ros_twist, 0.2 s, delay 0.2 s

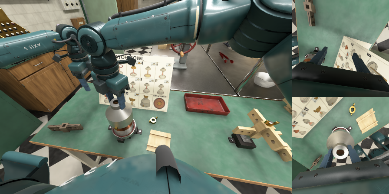R 345 157 1083, 0 -1 -100, -42 -91 1, 46. L 475 340 1059, 1 -2 -100, 100 6 1, 80. Base. Camera 111 13 1356, 71 11 -69, 15 -99 0

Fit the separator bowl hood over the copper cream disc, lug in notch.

right_twist: {linear: {x: 0.004, y: -0.002, z: -0.102}, angular: {x: 0.00, y: 0.00, z: 0.00}}
right_gripper: {position: 0.036}
left_twist: {linear: {x: 0.000, y: 0.000, z: 0.000}, angular: {x: 0.00, y: 0.00, z: 0.00}}
left_gripper: {position: 0.080}
cmd_vel: {linear: {x: 0.000, y: 0.000}, angular: {z: 0.00}}
